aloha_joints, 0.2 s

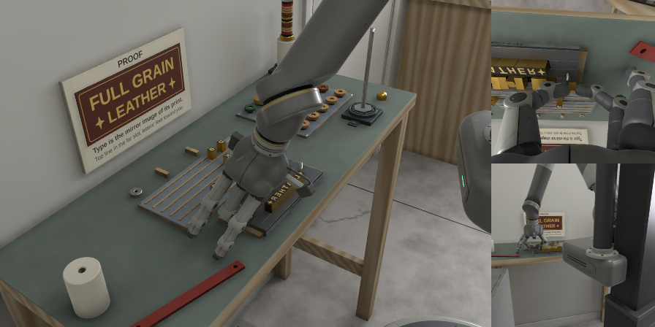R joints -30 23 -6 124 -40 24 -20, 544 152 33, 33 -11 -94, 34 94 1, 7, tips 0 -17 157, 30 100 173, 0 13 160, -30 99 174. Torso joints 802. Base. Camera 333 833 631, 23 -79 -57, -97 -26 -3
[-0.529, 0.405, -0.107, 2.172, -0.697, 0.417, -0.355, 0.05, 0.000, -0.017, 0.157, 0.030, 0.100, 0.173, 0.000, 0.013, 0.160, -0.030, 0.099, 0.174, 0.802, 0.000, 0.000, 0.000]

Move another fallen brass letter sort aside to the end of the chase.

[-0.528, 0.407, -0.106, 2.172, -0.696, 0.415, -0.355, 0.00, 0.000, -0.016, 0.157, 0.030, 0.104, 0.171, 0.000, 0.010, 0.159, -0.030, 0.104, 0.171, 0.802, 0.000, 0.000, 0.000]
